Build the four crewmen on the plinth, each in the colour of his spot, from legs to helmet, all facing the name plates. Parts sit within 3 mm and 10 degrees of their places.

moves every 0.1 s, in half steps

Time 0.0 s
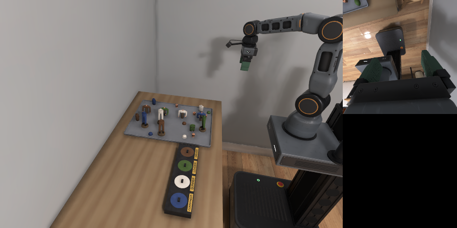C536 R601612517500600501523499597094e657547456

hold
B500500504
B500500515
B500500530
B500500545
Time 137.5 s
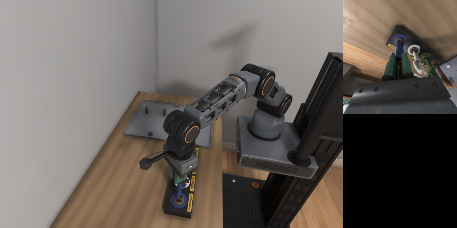C536 R508634348499600501445499584013e571579405

R500504500
hold
R500502500
hold
hold
R500502500500500500515
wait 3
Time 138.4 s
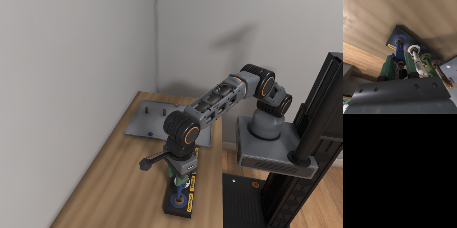C536 R508634348499600501445499584028e571579404

hold
hold
R500488500
R500470500
R502460508
R505458520500502500500
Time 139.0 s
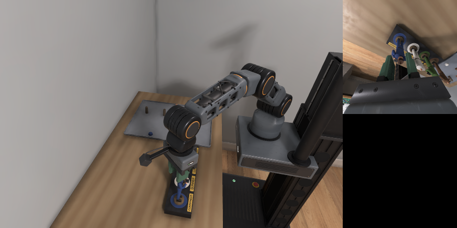C536 R508629349499600501445499584028e571578405

R507464544500504500500
R512470574500506500500
R519476599500508500500
R524484611500508500500
R524490617500506500500
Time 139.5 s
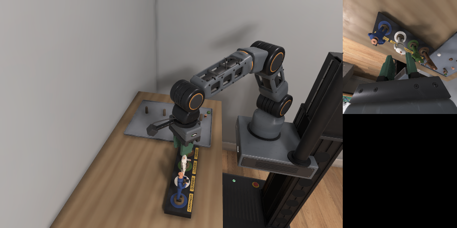C536 R512622370499600501450499587028e580562420

R522494617500506500500
R522500617500506500500
R522504619502506498500
R522506619502506498500
R522508619500506500500
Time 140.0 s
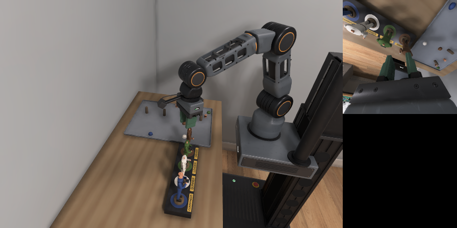C536 R517622400499600500455499589028e593552436

R522510619500504500500
R522514617502504500500
R522520615502506500500
R522524615502506500500
R520526615502506500500
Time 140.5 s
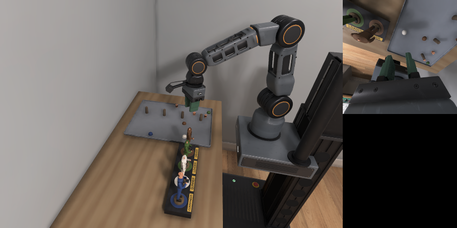C536 R524627436499600500460499591028e603548445

R520532615500506500500
R520538613500506498500
R520544611502506498500
R517554607502506500500
R517566601502506500500
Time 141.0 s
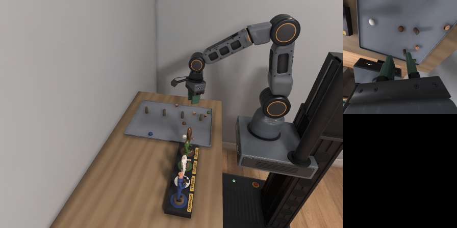C536 R530638466500600500465500594028e602548450

R517576588502506500500
R512582568502506500500
R507578546
R501568526
R500552512
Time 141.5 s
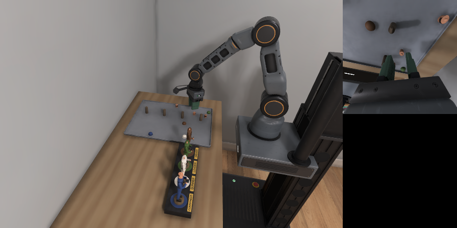C536 R533659482500600500469500595028e591553458

R500534504
R500518502
R500508500
hold
hold
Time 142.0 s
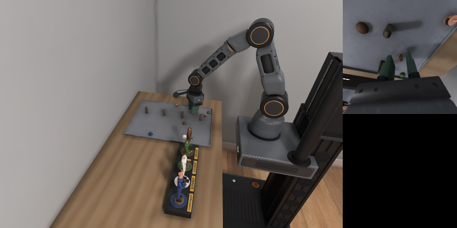C536 R533664483500600501469499595028e588554460

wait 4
R500506500
R500514500500502500500
R500520500
R500520500
R500518500
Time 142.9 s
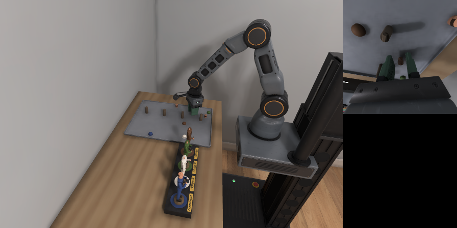C536 R533668483500600501469499595028e585555461

R500514500
R500510500
hold
R500502500
hold
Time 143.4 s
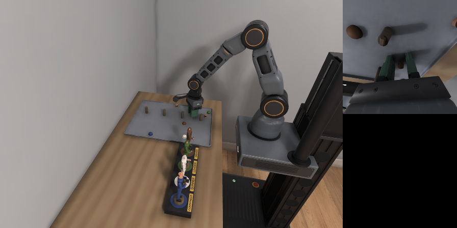C536 R533670483500600501469499595028e584556461

hold
hold
R500500500500500500471
hold
hold
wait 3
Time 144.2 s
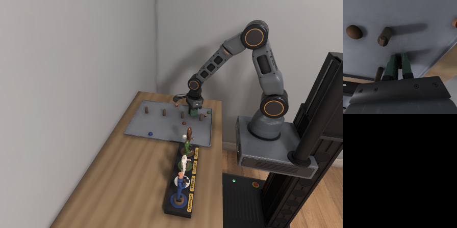C536 R533670483500600501469499595012e584556461

hold
hold
R500488500
R500468500
R498444492500492500500
R497420480500482500500
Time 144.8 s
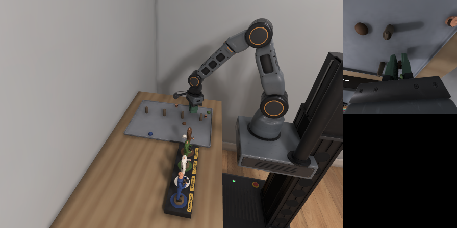C536 R532663482500600501467499594012e588554459

R495408466500468500500
R492408448498450500500
R488418432498440500500
R486428422500436500500
R485438412500436498500
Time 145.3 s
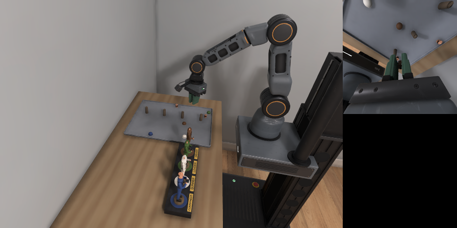C536 R530639467499600501428499570012e603548450

R485446402498436498500
R483452395498436500500
R482458389498436500500
R482466385498438500500
R480472383498438500500
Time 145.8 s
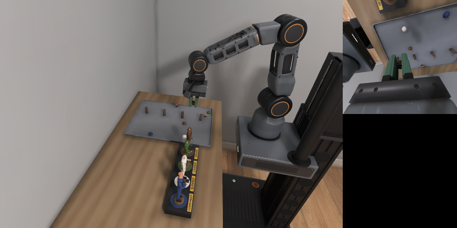C536 R526626438499600501401499516012e605548445

R480478381498438500500
R482484379500438498500
R482488379500438500500
R480492381498436500500
R482498387498436500500
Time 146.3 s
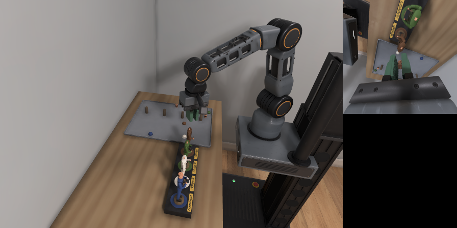C536 R522621405500600501409500458012e596550437

R482504391498436500500
R483508399498436500500
R483512408498436500500
R487514418498438500500
R490516432500444500500
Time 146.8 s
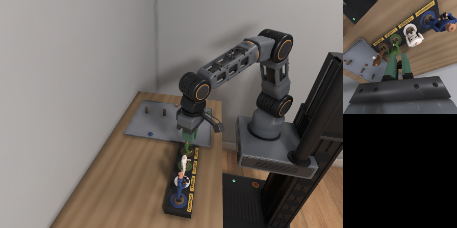C536 R518623378500600500450500413012e586557425

R490520448500452500500
R493526458498460500500
R495526472498474500500
R498522488500488500500
R500516498
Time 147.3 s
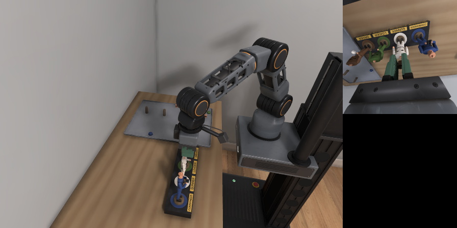C536 R516629368500600500480500402012e581562419

hold
hold
hold
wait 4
R498506500498502500500
R498510500498504500500
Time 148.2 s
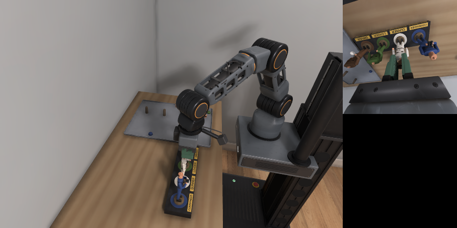C536 R516630368500600499479500402012e581562419

R500512502
R500510500
R500508500
R500508500
R500508500
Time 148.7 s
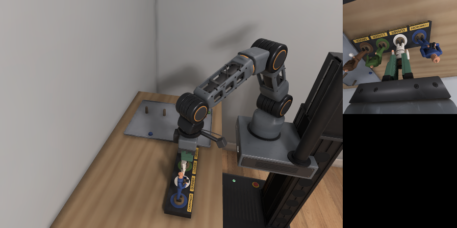C536 R516633368500600499478499402012e581562418

R500506500
R500506500
hold
hold
hold
R500500502
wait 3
R500500500500500500517
hold
hold
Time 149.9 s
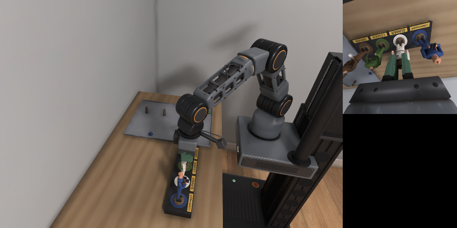C536 R516634368500600499478499402012e581562418

hold
hold
hold
R500500500
hold
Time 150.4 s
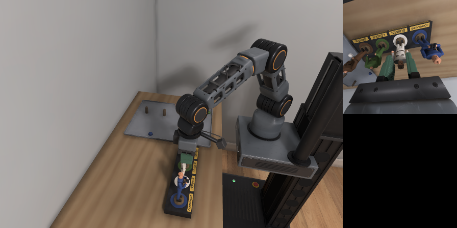C536 R516634368500600499478499402029e581562418

R500490500
R500472500
R500458508500504500500
R499458522500510500500
R498468548500520500500
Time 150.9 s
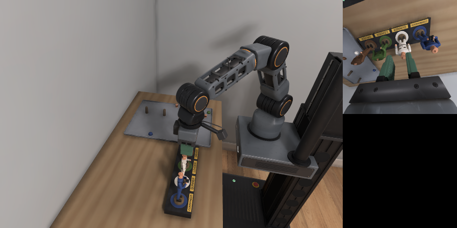C536 R516625372500600499473499404029e582561421

R498484578500530500500
R497498602500538500500
R496510616502538500500
R496518618502534500500
R496522618500532500500
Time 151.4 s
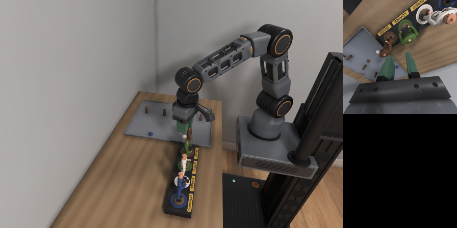C536 R515627401500600499443499418029e589554433

R498524616500530500500
R498528616502528500500
R496530616502528500500
R496532616502526500500
R496534616502526500500
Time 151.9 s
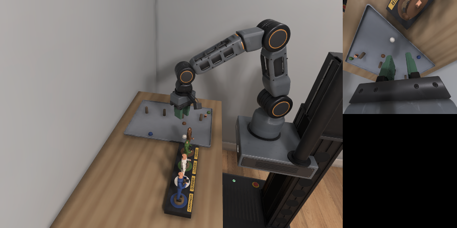C536 R514635434500600500423500436029e591552443

R496534614502526500500
R496536614500526500500
R496538614500526500500
R496538614502526500500
R496540612502528500500
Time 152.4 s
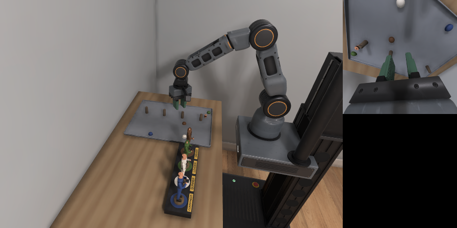C536 R512646465500600500409500458029e586554452

R496542612502530500500
R496544612502532500500
R495544604502534502500
R495540592502534500500
R496538576502530500500
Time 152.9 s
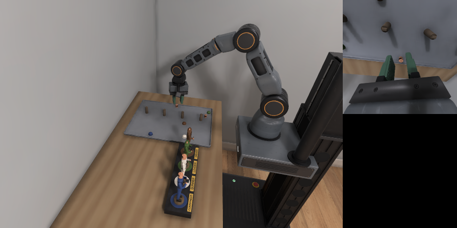C536 R511657494500600500401500489029e577561464

R496536554500522500500
R497530534500514500500
R498524514
R500514502
R500506498
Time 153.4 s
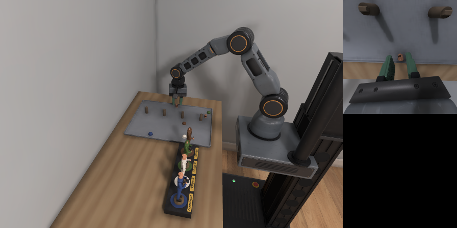C536 R511663500500600500400500497029e573565469

hold
hold
R500500500
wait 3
R500506500500504502500
R500514502
R500518502500504500500
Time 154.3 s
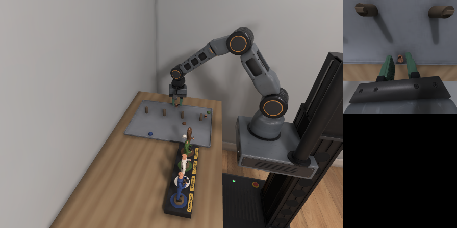C536 R511665500499600500400499499029e573566470

R500518500
R500516500
R500514500
R500510500
R500506500
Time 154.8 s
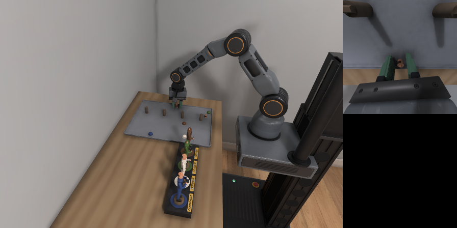C536 R511669500499600500400499500029e571567470

hold
R500500500
hold
hold
R500500500500500500471
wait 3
